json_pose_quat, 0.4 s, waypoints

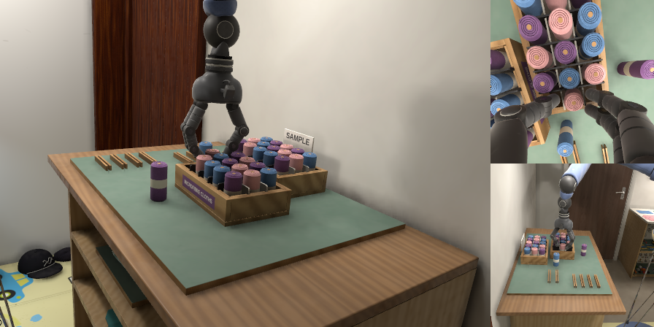R 681 -28 99, -1 -3 -100, -100 -4 2, 44, tips 0 -34 176, 15 33 178, -15 34 178. Base. Camera 479 -918 339, 29 92 -28, 96 -28 8
{"arm": {"position": [0.681, -0.028, 0.099], "rotation": [0.015, 0.722, -0.692, 0.004], "gripper": 0.044, "thumb": [0.000, -0.034, 0.176], "index": [0.015, 0.033, 0.178], "middle": [-0.015, 0.034, 0.178]}, "base": [0.000, 0.000, 0.000]}

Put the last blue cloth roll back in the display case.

{"arm": {"position": [0.681, -0.026, 0.121], "rotation": [0.015, 0.716, -0.698, 0.004], "middle": [-0.015, 0.033, 0.178]}}
